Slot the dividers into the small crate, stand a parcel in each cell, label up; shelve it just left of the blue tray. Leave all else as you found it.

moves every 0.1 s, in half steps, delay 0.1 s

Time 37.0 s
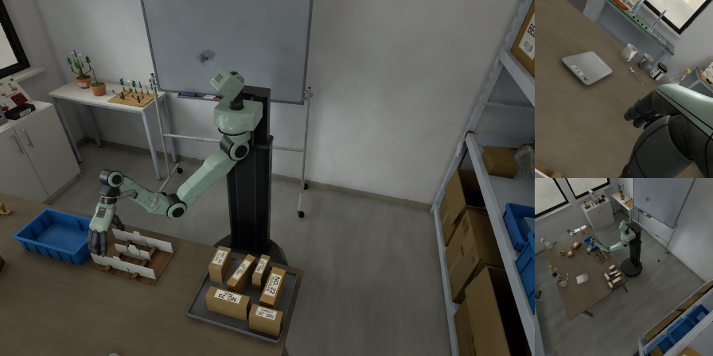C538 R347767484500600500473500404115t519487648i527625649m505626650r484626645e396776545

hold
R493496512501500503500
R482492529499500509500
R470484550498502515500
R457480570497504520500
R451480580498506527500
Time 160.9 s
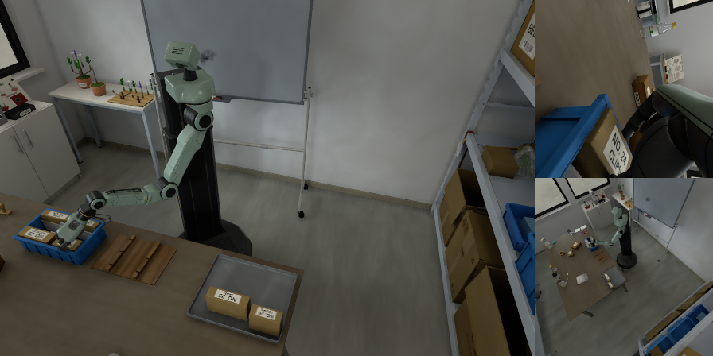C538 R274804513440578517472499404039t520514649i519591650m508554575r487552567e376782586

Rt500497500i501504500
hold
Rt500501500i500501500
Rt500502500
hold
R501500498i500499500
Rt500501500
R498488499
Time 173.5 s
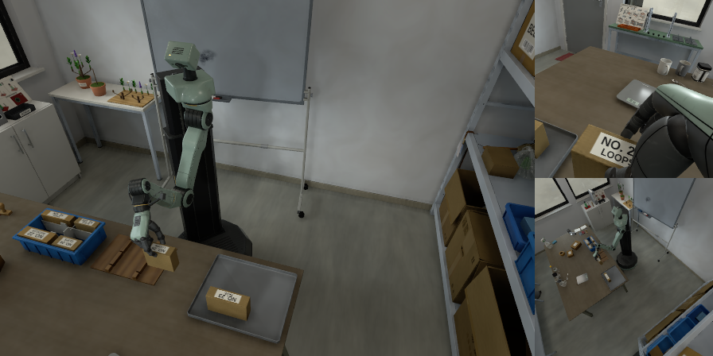C538 R392772479541590488472500404028t519524648i520587650m508554576r487552567e399783571

R405500548
R405500545
R405500545
R406498546
R405498548
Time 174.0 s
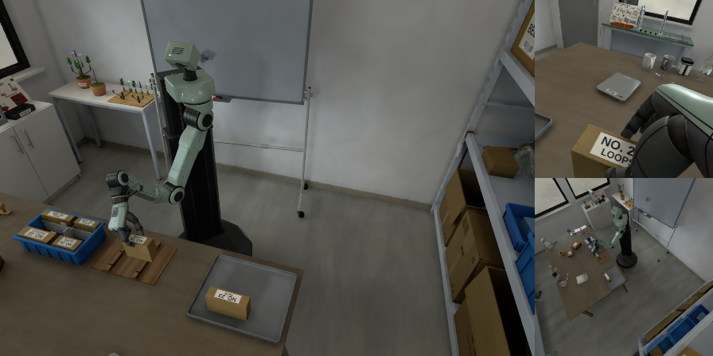C538 R365772492541590488472500404028t519524648i520587650m508554576r487552567e386782577

R404500547
R405500545
R406498543
R406498543
R405496545
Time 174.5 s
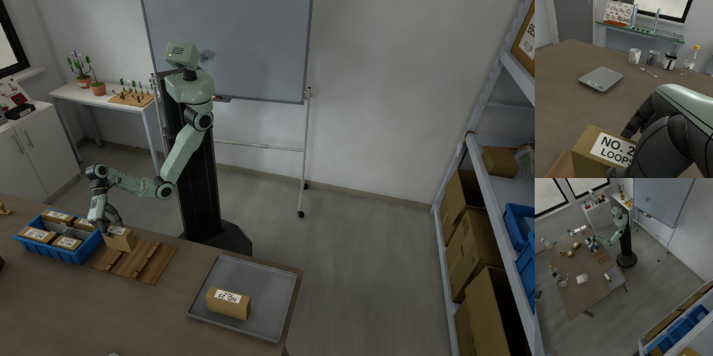C538 R339772504541590488472500404028t519524648i520587650m508554576r487552567e372778583

R405498545
R405498545
R405496545
R405496545
R404498542
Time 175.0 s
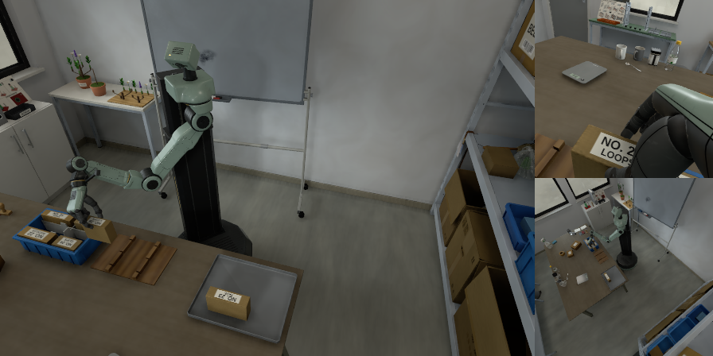C538 R312772517542590488473500404028t519524648i520587650m508554576r487552567e357770588

R404498542
R404496542501502503500
R407496542
R413500539
R423506535
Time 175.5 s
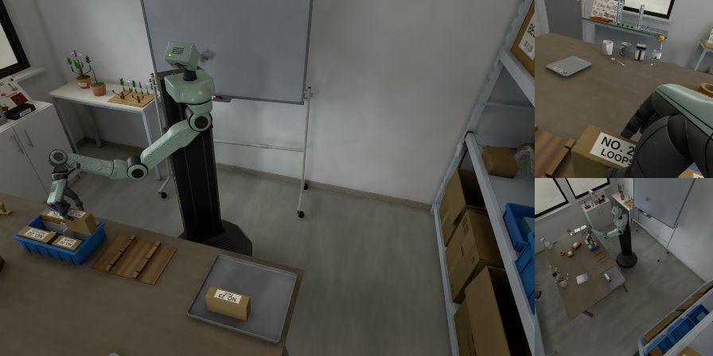C538 R286771528542590489472501404028t519524648i520587650m508554576r487552567e342755593

R449518523
R476526509
R495520501
hold
hold
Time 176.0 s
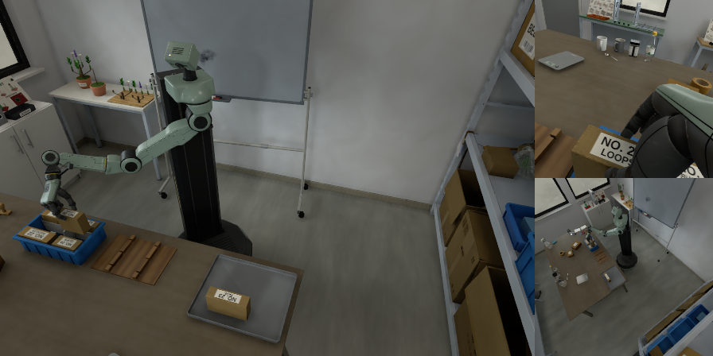C538 R276776532541590488472500404028t519524648i520587650m508554576r487552567e336747596

hold
R498502499499500502500
R497508498
R498514499499500502500
R500516500
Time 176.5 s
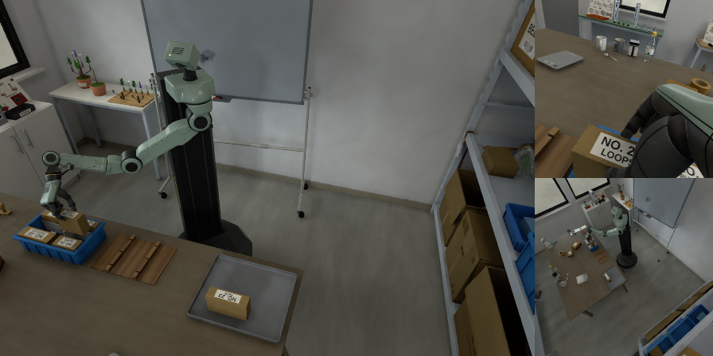C538 R276778532540591488472499404028t519524648i520587650m508554576r487552567e336748596

R502520501
R502524501
R500522500
R497518501
R497518501
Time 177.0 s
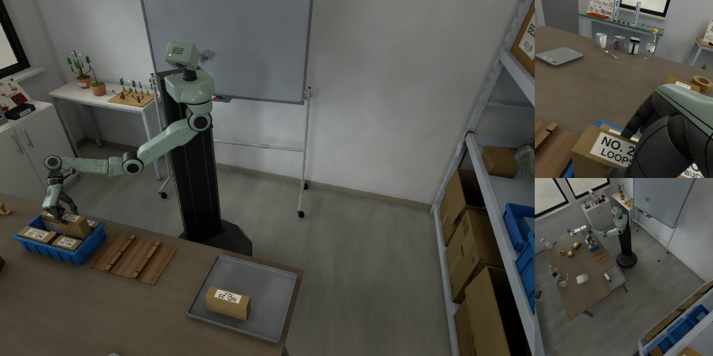C538 R275784532540591488472499404028t519524648i520587650m508554576r487552567e337749596

R499522502
R502530501
R503538499
R503548499
R503552499
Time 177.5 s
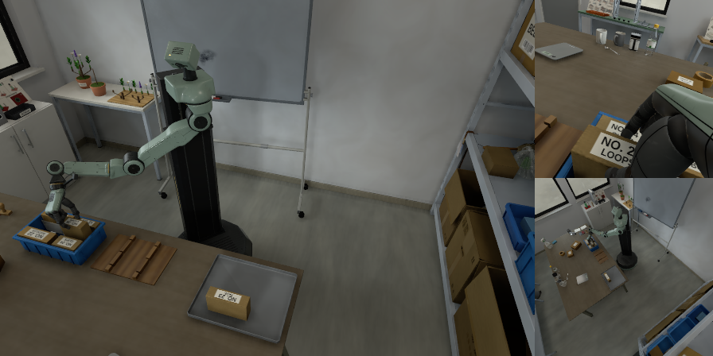C538 R275792532540591488472499404028t519524648i520587650m508554576r487552567e338751597

R502550501
R500542500
R500530500
R500518500
R500508500
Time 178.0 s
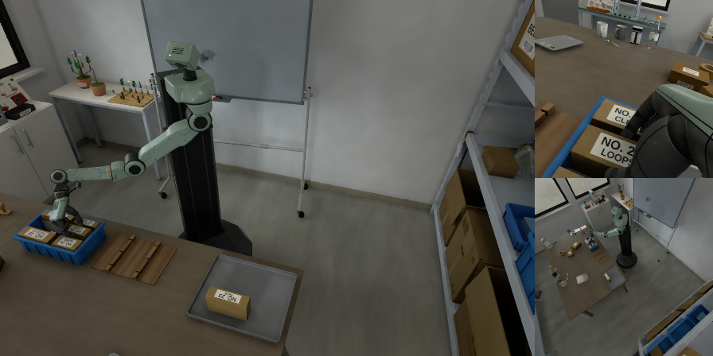C538 R276804532540591488472499404028t519524648i520587650m508554576r487552567e338752597

hold
hold
Rt500508499i501492499
Rt501500500i500499500
Rt500499500i500501500
Rt500499500
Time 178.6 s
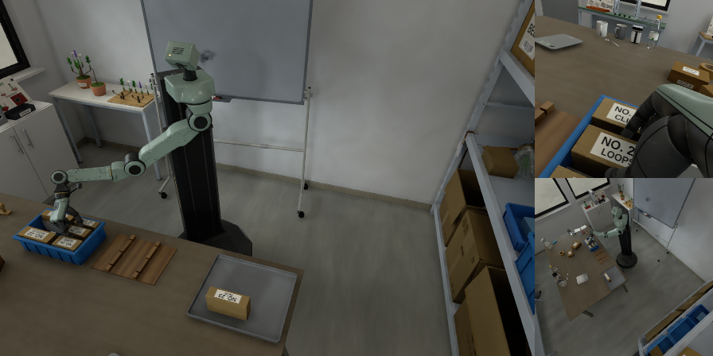C538 R276804532539591488472499404028t519524649i519588650m508554576r487552567e339752597

Rt500498500
Ri500500499
Rt500496500i500501500
hold
Rt500495500
Rt500495500i501500500
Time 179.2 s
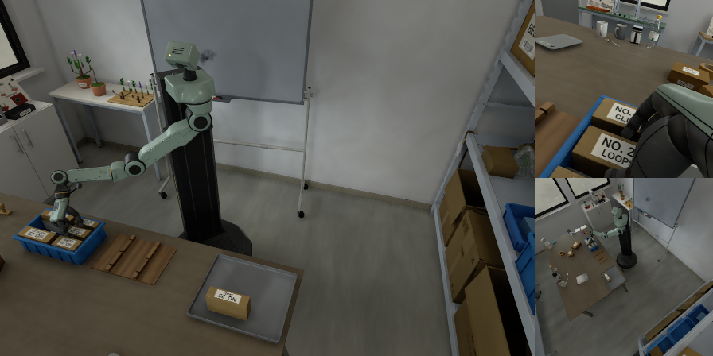C538 R276804532539591488472499404031t519522648i520590650m508554576r487552567e339752597

Rt500494500
hold
R501488503
R501468503t500494501
R512460496502500501500t500491501i500504500m500499502r500499502
R533466485502500504500t500496500i499506500m500499506r500498506
R550478476501500505500t500501500m500498509r500499506
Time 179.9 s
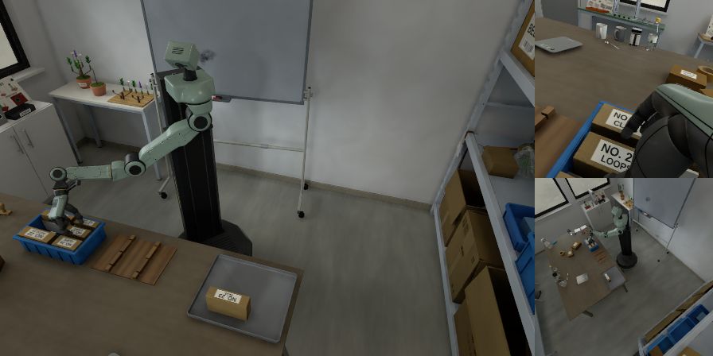C538 R276799532539591488472500404038t519515649i520591650m508554576r487552568e339754597

R564490471502500508500m500499509r500499507
R575498466504500509500m500500506r500499506
R584502462504500509500m500501504r500498505
R592504457504498509500
R597504456504498509500
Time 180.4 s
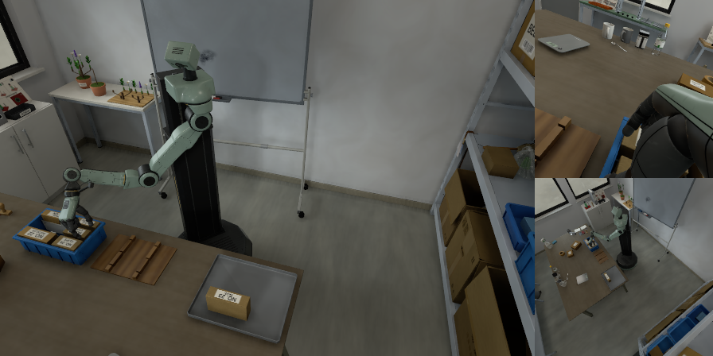C538 R294796524531595490471499404039t519516649i519596650m508552588r487549579e355770594

R597502456503500511500
R597502456503500511500
R597502456505498510500
R595500455505498510500
R595500455503500511500
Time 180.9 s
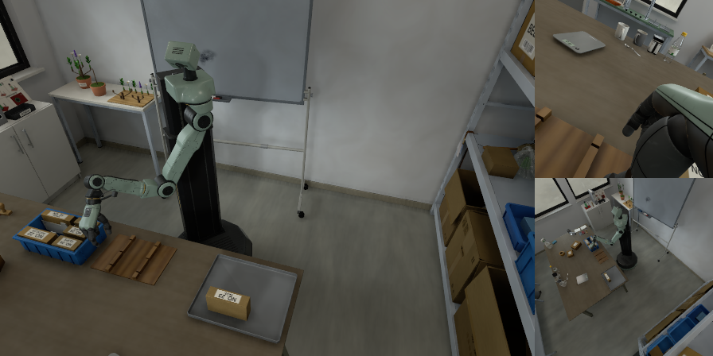C538 R320797512519598494472500404039t519516649i519596650m508553589r487548579e374783590

R597500456503500511500
R596500458504500512500
R597500456504500512500
R597500456503498511500
R597500456503498511500
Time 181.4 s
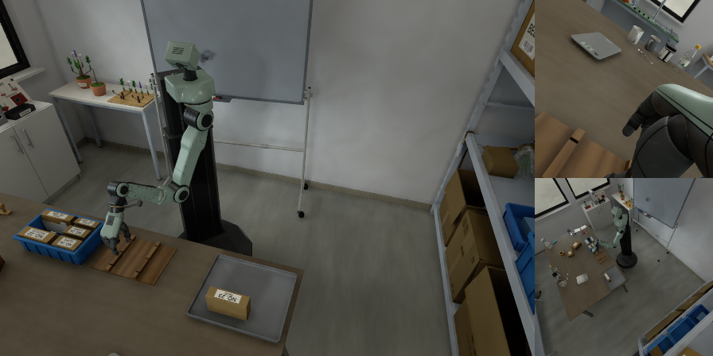C538 R347797500507600498471500404039t519516649i519596650m508553589r487548579e391789587

R595498455503500511500
R597498456504500512500
R596498458504500512500
R596498458503500511500
R595496455503498511500
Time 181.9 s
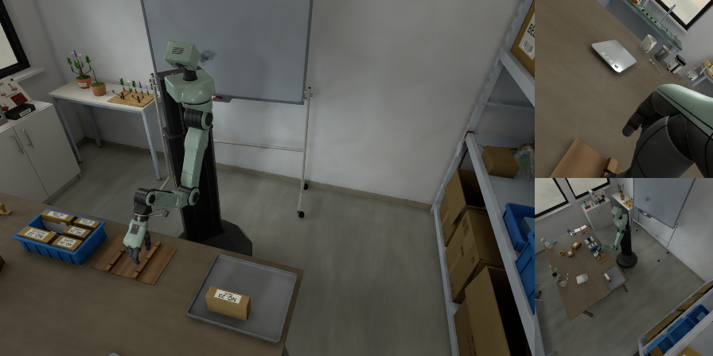C538 R375796487495600501471500404039t519516649i519596650m508553589r487548579e407790581

R597496456503498511500
R597496456504500512500
R597496456504500512500
R597494456503500511500
R595494455503500511500
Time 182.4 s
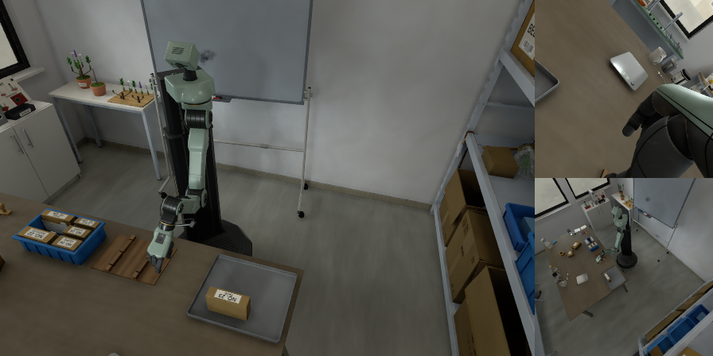C538 R399795476484599505472500404039t519516649i519596650m508553589r487548579e417788574

R595492455503500511500
R597492456503498511500
R597492456504498512500
R595490455503500511500
R595488455502500513500
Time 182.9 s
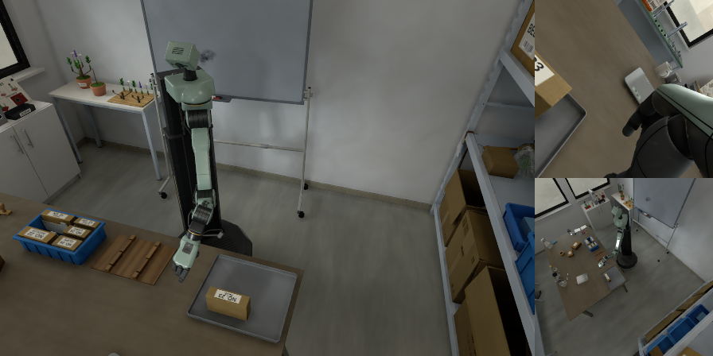C538 R425793464473596509472501404039t519516649i519596650m508553589r487548579e432780563

R594488457502500513500
R594488457503498511500
R592488457503498511500
R585488460501500510500
R577492465502500508500
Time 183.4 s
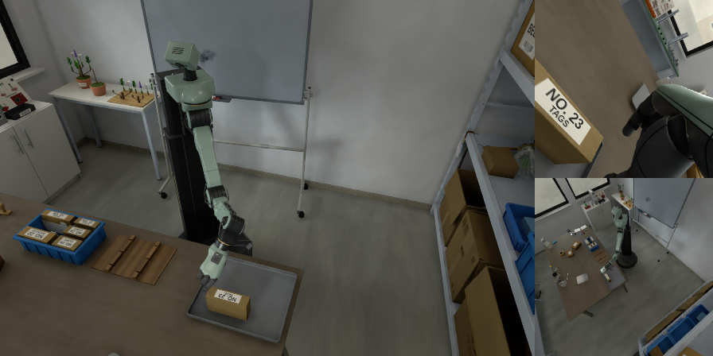C538 R451790452462592512471501404039t519516649i519596650m508553589r487548579e449765551

R565502470501498505500
R556512473501498505500
R540522480500500504500
R521530489499500502500
R507528497
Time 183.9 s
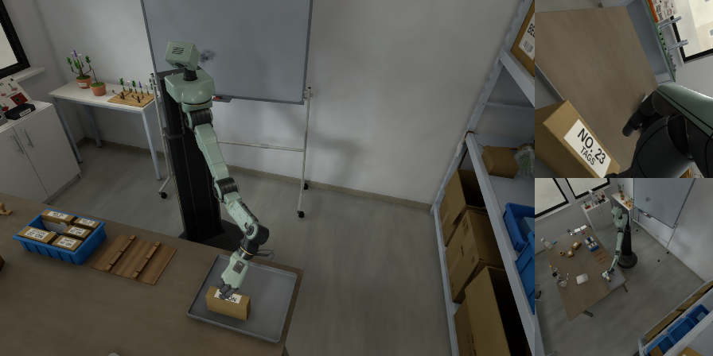C538 R468791444455588514471501404039t519516649i519596650m508553589r487548579e461747543

hold
R498502499
hold
hold
R500512500
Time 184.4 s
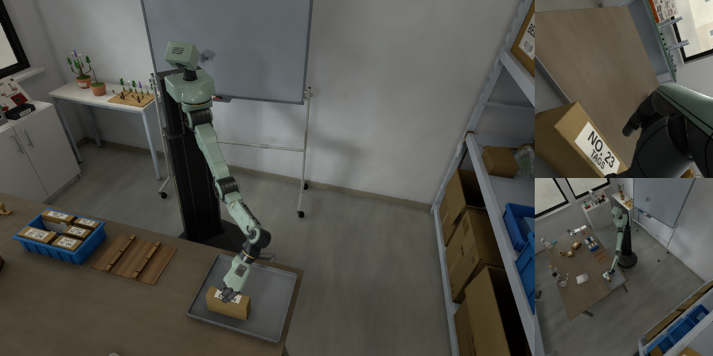C538 R468795444455588514471500404039t519516649i519596650m508553589r487548579e461747543

R499532502
R497544501
R497542501
R500528500
R502512501
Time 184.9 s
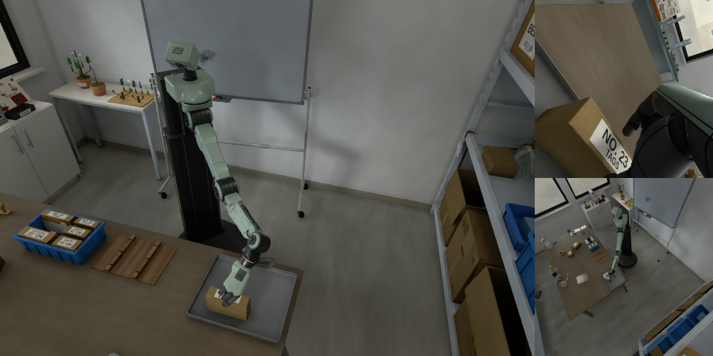C538 R468803444455588514471501404039t519516649i519596650m508553589r487548579e461747544

hold
hold
Rt500504500i500496500
Rt500505500i500495500
Rt500505500i500495500
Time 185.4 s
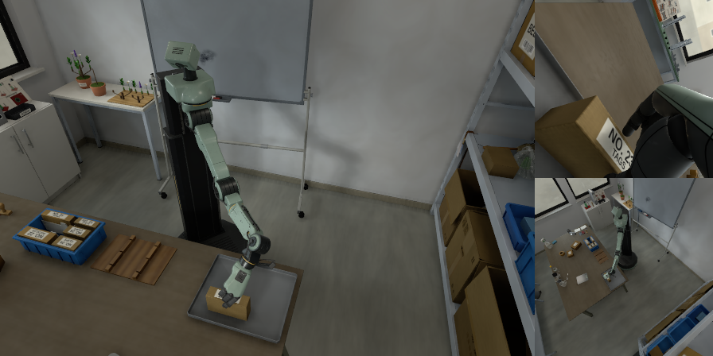C538 R468805444455588514471500404038t519517649i519595650m508553589r487548579e461748544

Rt500504500i500494500
Rt500504500i500494500
Rt500504500i500494500
Rt500502499i500496499
Rt501508498i502491498m500500498r500500498
Rt501514497i502486497m500500496r500500496
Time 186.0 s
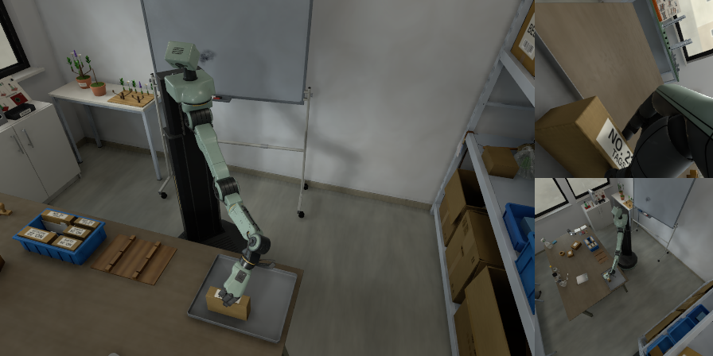C538 R468805444455588514471500404029t519522649i519588650m508553589r487548579e461748544

R500500500t501516497i502485497
Rm500500496r500500496
Rt501515498i502485497m500500496r500500497
Rm500500496r500500497
R499500502m500500496r500501497
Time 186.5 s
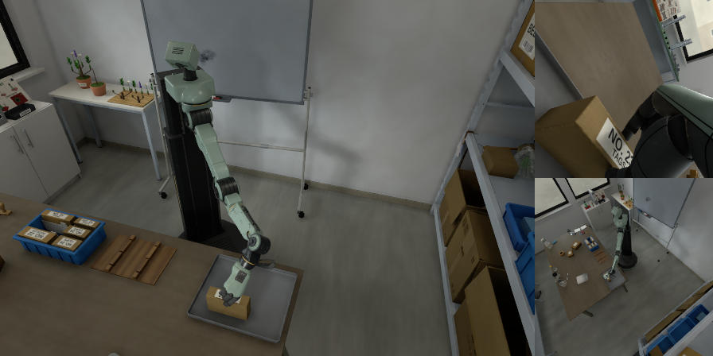C538 R468805444455588514471500404027t519524648i520587650m508553582r487548573e461748544

hold
Rm500500497r500501497
R500500500m500500497r500501497
hold
Rm500501498r500502498
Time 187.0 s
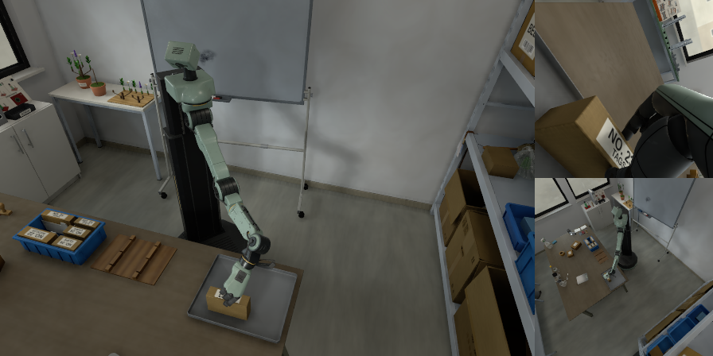C538 R468805444455588514471500404027t519524648i520587650m508553577r487550568e461748544

R500486500
R500464500
R493442503
R483428508
R464440518
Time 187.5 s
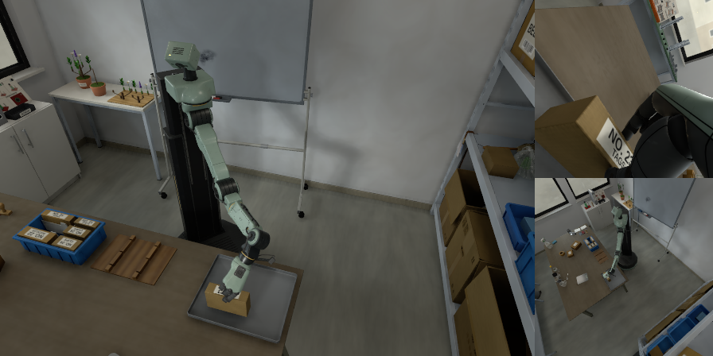C538 R467794445456589513472500404027t520524649i520587650m508554576r487552567e460750545

R441470527
R425494534
R413500539
R406500543
R400500545
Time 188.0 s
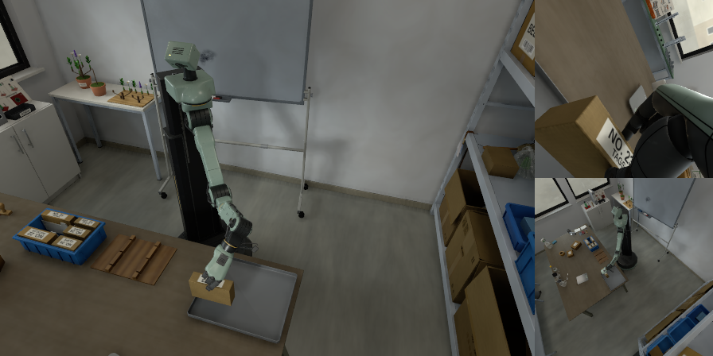C538 R446790454456589513472500404027t520524649i520587650m508554576r487552567e448767553

R400500545
R400500545
R400500545
R401498543
R401494543
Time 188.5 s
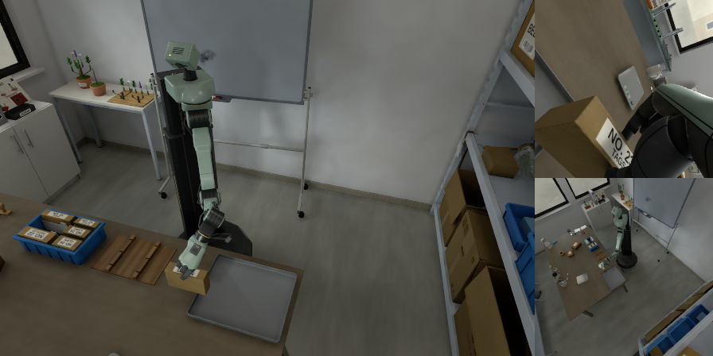C538 R421790465456589513472500404027t520524649i520587650m508554576r487552567e436778561

R401492543
R401492543
R401490543
R402488541
R402488541
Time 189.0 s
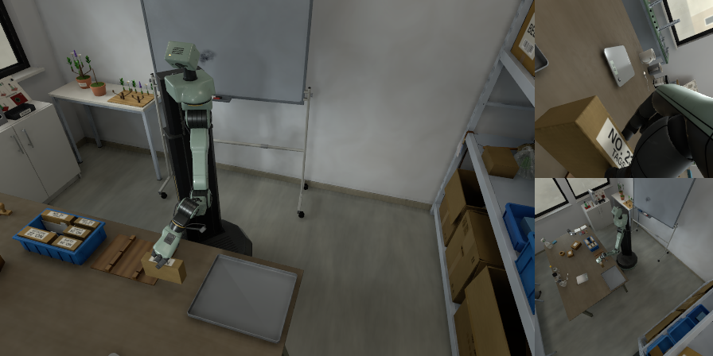C538 R394788477456589513472500404027t520524649i520587650m508554576r487552567e424785569

R402488541
R402486541
R402484541
R402484541
R402482541
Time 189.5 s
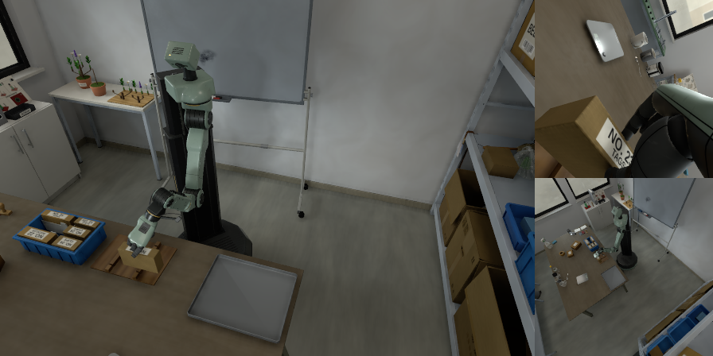C538 R364784490456589513472500404027t520524649i520587650m508554576r487552567e409787575

R403482539
R403480539
R402482541
R402482541
R403482539
